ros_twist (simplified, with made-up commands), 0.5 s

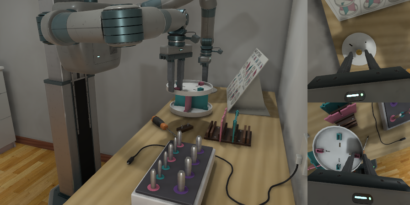R 486 -36 179, 0 0 -100, -40 -92 1, 33. L 415 586 51, 0 0 -100, 14 -99 0, 48. Base. Camera 877 -943 456, -45 83 -32, 88 47 -1

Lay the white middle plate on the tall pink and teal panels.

right_twist: {linear: {x: -0.021, y: 0.231, z: 0.001}, angular: {x: -0.01, y: -0.01, z: 0.66}}
right_gripper: {position: 0.023}
left_twist: {linear: {x: 0.000, y: 0.001, z: 0.000}, angular: {x: 0.00, y: 0.00, z: 0.00}}
left_gripper: {position: 0.048}
cmd_vel: {linear: {x: 0.000, y: 0.000}, angular: {z: 0.000}}
